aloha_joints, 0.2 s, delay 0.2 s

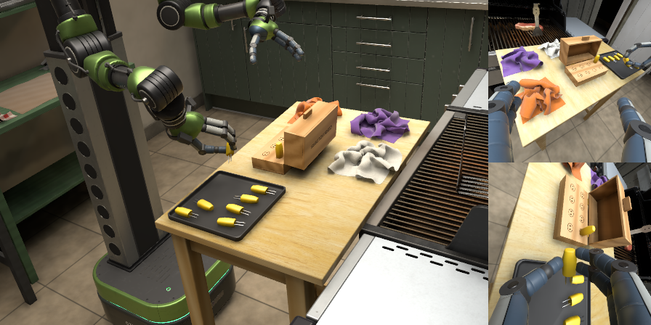R joints 17 19 75 20 -105 -44, 625 -245 97, 49 59 -64, 72 14 68, 15, tips 0 -17 145, 12 15 146, -12 14 147. L joints 16 -2 101 73 -100 32, 547 141 177, 67 -55 -50, -58 -81 12, 126, tips 0 75 145, 12 -74 147, -12 -74 147. Torso joints 842. Base. Camera 1309 -1099 687, -52 69 -51, 83 54 -11
[0.276, -0.031, 1.766, 1.278, -1.744, 0.565, 1.00, 0.000, 0.075, 0.145, 0.012, -0.074, 0.147, -0.012, -0.074, 0.147, 0.293, 0.339, 1.317, 0.342, -1.836, -0.765, 0.12, 0.000, -0.017, 0.145, 0.012, 0.015, 0.146, -0.012, 0.014, 0.147, 0.842, 0.000, 0.000, 0.000]

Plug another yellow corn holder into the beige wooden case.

[0.276, -0.031, 1.766, 1.278, -1.744, 0.565, 1.00, 0.000, 0.075, 0.145, 0.012, -0.074, 0.147, -0.012, -0.074, 0.147, 0.319, 0.262, 1.313, 0.659, -1.695, -0.706, 0.00, 0.000, -0.009, 0.142, 0.012, 0.011, 0.145, -0.012, 0.006, 0.144, 0.842, 0.000, 0.000, 0.000]
